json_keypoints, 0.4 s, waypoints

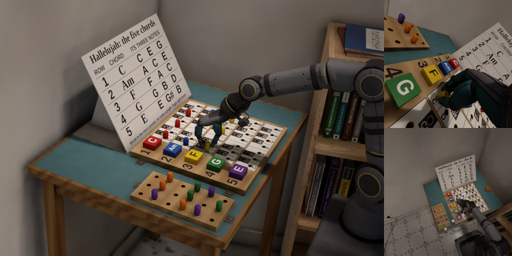R 532 32 49, 0 0 -100, 97 26 0, 10, tips 13 27 104, 20 49 105, 6 49 105. Base. Camera 45 1283 918, 34 -78 -52, -90 -43 7
{"arm": {"points": [532.2, 32.3, 169.5, 517.7, 28.2, 49.5, 546.4, 35.9, 49.4], "thumb": [13.0, 26.8, 104.2], "index": [19.7, 49.4, 105.0], "middle": [6.0, 48.9, 105.2]}, "base": [0.0, 0.0, 0.000]}

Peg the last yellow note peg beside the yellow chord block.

{"arm": {"points": [532.6, 32.1, 167.4, 522.9, 29.2, 47.4, 542.2, 34.4, 47.4], "thumb": [12.5, 33.9, 102.2], "index": [19.7, 47.4, 105.0], "middle": [5.6, 44.3, 103.3]}, "base": [-0.1, 0.0, 0.000]}
